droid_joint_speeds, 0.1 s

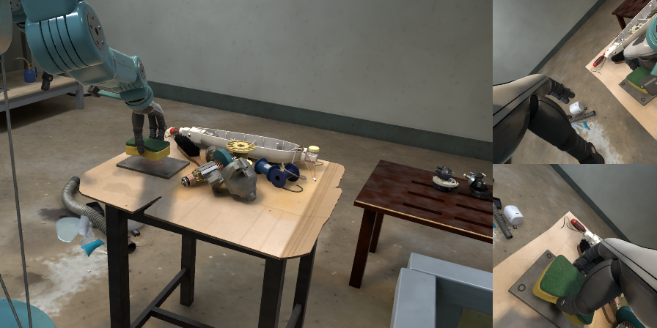R joints 3 20 -23 82 1 -39 29, 418 -241 66, 0 1 -100, 100 0 0, 42, tips 15 17 125, 21 73 126, 4 73 126. L joints 20 -1 -68 97 -20 -90 67, 340 -65 211, 0 0 -100, -100 0 0, 96, tips 15 12 123, 21 -106 124, 4 -106 125. Torso joints 390. Camera -490 -828 479, 87 31 -39, 37 -93 8

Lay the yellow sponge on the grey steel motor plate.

[0.22, -0.09, -0.04, -0.51, 0.05, 0.29, -0.06, 0.73, 0.000, 0.000, 0.000, 0.000, 0.000, 0.000, 0.000, 0.000, 0.000, 0.00, 0.00, 0.00, 0.00, 0.00, 0.00, 0.00, 0.00, 0.000, 0.000, 0.000, 0.000, 0.000, 0.000, 0.000, 0.000, 0.000, 0.000]
